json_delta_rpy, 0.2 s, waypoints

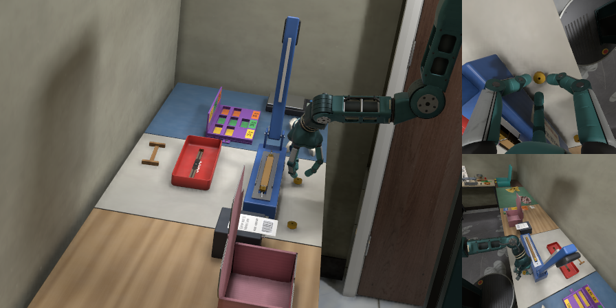R 383 -68 44, 0 -6 -100, -53 85 -6, 32, tips 0 -24 153, 21 12 153, -21 12 152. Base. Camera 356 1818 938, 11 -90 -42, -98 -17 11

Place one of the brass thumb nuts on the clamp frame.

{"arm": {"position": {"x": 0.0, "y": -0.1, "z": -5.1}, "rotation": {"roll": 0.0, "pitch": 0.0, "yaw": -0.3}, "thumb": {"thumb_x": 0.0, "thumb_y": 0.1, "thumb_z": 0.1}, "index": {"index_x": 0.2, "index_y": 0.2, "index_z": 0.1}, "middle": {"middle_x": 0.2, "middle_y": 0.0, "middle_z": 0.0}}, "base": {"forward": -0.1, "left": 0.0, "turn_left": 0.0}}
